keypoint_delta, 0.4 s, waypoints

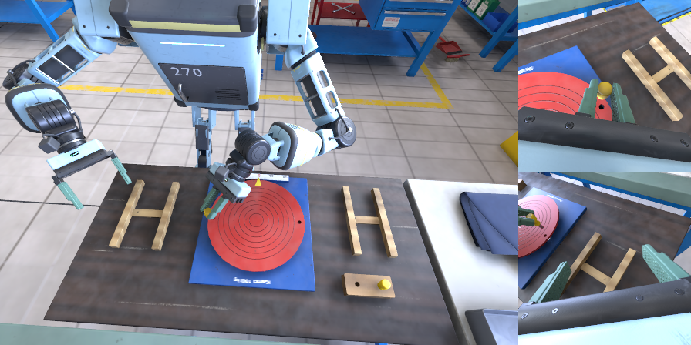R -388 517 299, 47 64 -60, -79 0 -62, 110. L -125 564 269, -55 64 -53, -69 0 72, 20. Base. Camera 670, 1 82 57, 100 -2 0

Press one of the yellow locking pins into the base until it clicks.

R501499500498503501499502500 L502521513514500485486500515 B500500500
